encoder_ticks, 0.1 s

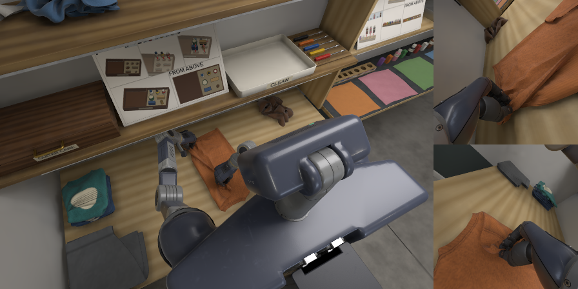R joints 28 8 -48 93 40 -84 -69, 360 -21 29, 0 -1 -100, 1 100 -1, 0, tips 16 38 125, 21 52 126, 7 51 126, -13 48 122, -28 51 110. L joints 3 50 -30 33 57 -60 -78, 626 51 25, 12 3 -99, -23 97 0, 0, tips 15 -38 125, 21 -51 126, 4 -51 126, -12 -49 122, -28 -50 110. Torso joints 678. Base. Camera -43 194 1063, 50 -22 -84, -43 -90 -1
2369,2134,1506,3101,2500,1088,1264,0,16,38,125,21,52,126,7,51,126,-13,48,122,-28,51,110,2083,2616,1708,2420,2701,1362,1155,0,15,-38,125,21,-51,126,4,-51,126,-12,-49,122,-28,-50,110,678,0,0,2048

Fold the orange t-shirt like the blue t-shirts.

2385,2128,1517,3102,2506,1077,1240,22,15,25,124,21,69,125,4,71,126,-14,72,123,-29,72,110,2067,2626,1710,2404,2703,1370,1159,22,15,-26,124,21,-68,126,4,-70,126,-13,-70,122,-29,-70,110,678,0,0,2048
